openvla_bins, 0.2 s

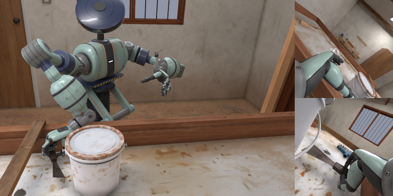R -386 238 1079, -34 93 14, -76 -19 -62, 11, tips 18 27 108, 18 63 108, 6 44 67, -10 40 59. L 27 -59 1244, -63 46 -63, -77 -35 53, 96, tips 15 12 123, 21 -106 124, 4 -107 125, -13 -107 122. Camera 719, 4 -91 -41

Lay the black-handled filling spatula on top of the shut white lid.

129 105 124 121 126 143 0 128 128 127 128 128 128 128 128 127 128 129 127 128 128 128 128 128 128 255 128 128 128 128 128 128 128 128 128 128 128 128
